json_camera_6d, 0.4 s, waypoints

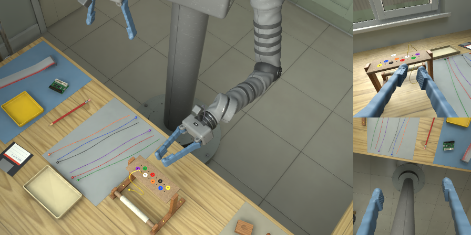R -194 -270 1124, -7 55 83, -93 -34 15, 124. L -40 121 1134, -76 61 -25, -60 -48 64, 20. Camera 1937, 7 -55 -83
{"right": {"position": [-0.194, -0.270, 1.124], "rotation": [-0.369, 0.761, -0.533, -0.927, -0.343, 0.152], "gripper": 0.124}, "left": {"position": [-0.040, 0.121, 1.134], "rotation": [-0.272, -0.635, -0.723, -0.596, -0.479, 0.644], "gripper": 0.020}}

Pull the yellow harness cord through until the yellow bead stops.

{"right": {"position": [-0.194, -0.270, 1.124], "rotation": [-0.369, 0.761, -0.533, -0.927, -0.343, 0.152], "gripper": 0.124}, "left": {"position": [-0.054, 0.147, 1.146], "rotation": [-0.089, -0.472, -0.877, -0.734, -0.564, 0.378], "gripper": 0.020}}
